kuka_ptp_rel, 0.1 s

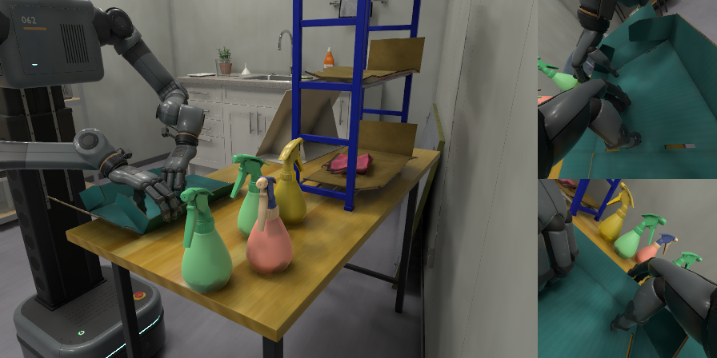R joints 7 22 -41 95 -17 -44 49, 567 -78 33, 28 5 -96, 94 18 29, 87, tips 16 -1 125, 29 102 125, 6 102 125, -18 102 121. L joints 16 35 -42 106 52 -57 -27, 478 64 18, 1 0 -100, -34 94 0, 54, tips 17 -11 123, 27 -84 124, 6 -79 124, -16 -82 121. Torso joints 680. Base. Camera 1250 -613 413, -53 78 -34, 83 56 -1

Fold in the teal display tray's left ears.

R: PTP_REL {A1 -0.94, A2 -0.23, A3 -0.13, A4 0.78, A5 -0.90, A6 -0.87, A7 0.21}
R: GRIP(95.5)
R: SET_thumb({thumb_x 0.1, thumb_y -1.3, thumb_z 0.1})
L: GRIP(38.6)
